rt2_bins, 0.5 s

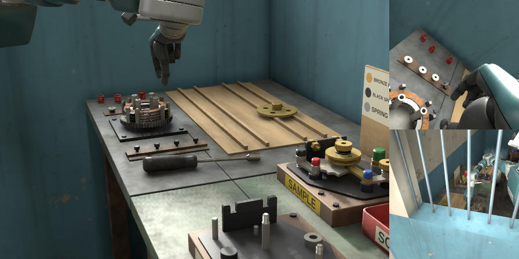R 383 -81 109, 4 10 -99, 23 97 11, 19, tips 15 23 124, 15 71 125, 7 44 74, -10 40 66, -21 39 60. Base. Camera -208 -1208 411, 49 81 -33, 85 -52 -3

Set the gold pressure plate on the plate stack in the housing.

0 204 83 122 125 130 126 205 128 128 128 128 128 128 128 128 128 128 128 128 128 128 128 128 128 128
